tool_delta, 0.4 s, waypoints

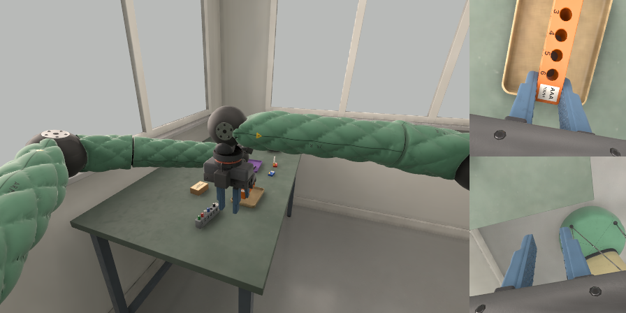R -15 328 463, 0 100 0, 92 0 -38, 28. L 36 492 783, 14 94 31, 91 0 -41, 23. Camera 540, 0 38 92, 100 0 0

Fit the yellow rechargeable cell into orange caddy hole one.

R499500500 L493502517500500500477
